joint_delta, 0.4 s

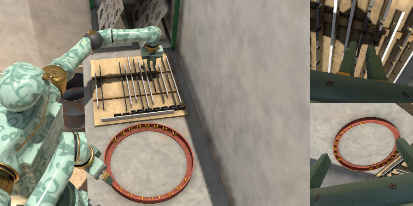R joints 132 47 -85 120 156 -105 48, 369 -129 311, 10 26 -96, -89 45 3, 110. L joints 84 83 -74 66 123 -110 -50, 408 661 84, 0 1 -100, 93 36 0, 17. Torso joints 301. Base. Camera 612 -595 1176, -9 67 -74, 98 17 3

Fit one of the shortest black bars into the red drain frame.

L458494488497485574463500 B500500500
